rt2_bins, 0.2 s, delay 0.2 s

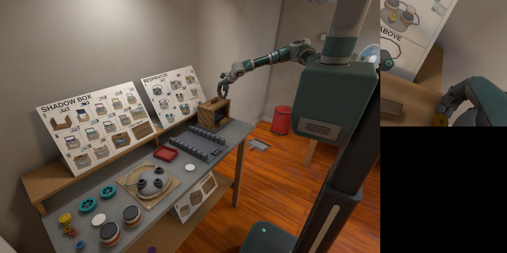R 606 -333 1007, 1 0 -100, 94 -33 1, 23, tips 15 28 124, 23 65 125, 6 66 125, -10 42 57, -22 41 52. Base. Camera 24 702 1447, 56 -66 -50, -77 -63 -4

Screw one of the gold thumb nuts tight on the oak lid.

0 128 127 128 128 128 155 246 128 136 125 128 124 127 128 124 126 128 127 125 129 129 125 128 128 128
